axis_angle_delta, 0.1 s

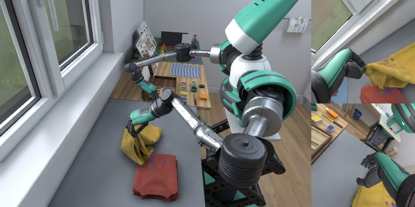R 478 -173 125, 0 -1 -100, -99 12 0, 46, tips 15 16 124, 22 77 125, 4 77 125, -12 78 122, -28 80 109. L 482 194 205, 14 0 -99, -99 -5 -14, 0, tips 15 -45 121, 16 -59 126, 5 -57 126, -12 -50 122, -28 -52 109. Base. Camera 356 834 783, 7 -83 -56, -99 -11 4

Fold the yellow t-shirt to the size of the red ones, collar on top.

right position: 0.0 0.0 0.0; gripper: 4.6; thumb: 0.0 0.0 0.0; index: 0.0 0.0 0.0; middle: 0.0 0.0 0.0; ring: 0.0 -0.1 0.0; little: 0.0 -0.1 0.0
left position: -0.1 -0.2 0.4; thumb: 0.5 -2.5 -1.3; index: 0.4 2.2 -0.9; middle: 0.0 1.1 -0.5; ring: 0.0 -0.1 0.0; little: 0.0 -0.1 0.0
base: 0.0 0.0 0.0
